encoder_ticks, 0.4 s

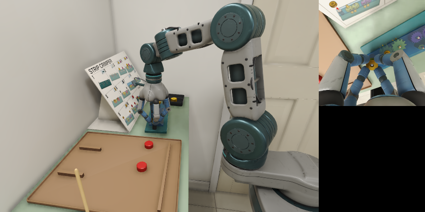R joints 0 32 9 106 -1 65 127, 526 -183 863, 0 0 -100, -93 -37 0, 22, tips 0 -20 157, 21 0 156, 0 21 157, -20 0 157. Torso joints 448. Base. Camera 377 440 1232, 18 -88 -44, -98 -20 0
2048,2409,2152,3253,2041,2789,3493,22,0,-20,157,21,0,156,0,21,157,-20,0,157,448,0,0,2048

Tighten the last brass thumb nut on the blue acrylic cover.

2128,2293,2131,3280,2043,2782,3068,28,0,-23,157,24,0,156,0,24,156,-23,0,157,449,0,0,2048
